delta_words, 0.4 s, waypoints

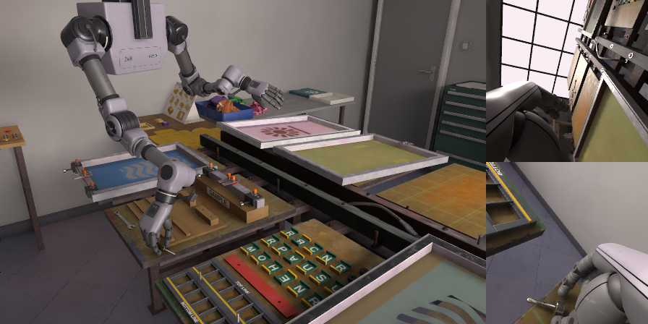R -245 649 965, 6 99 13, -58 14 -80, 13, tips 15 27 124, 22 65 126, 5 44 75, -11 40 66, -27 38 59. L 124 386 1666, 65 74 18, -52 26 81, 96, tips 15 12 123, 26 -105 124, 5 -106 125, -16 -106 122, -40 -102 103. Base. Camera 668, 0 36 93, 100 0 0

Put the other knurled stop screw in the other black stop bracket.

R left 1 down 3 away 1 tipaway 0 close 13t500504500i500495500m500500500r500499499l500500500 L right 0
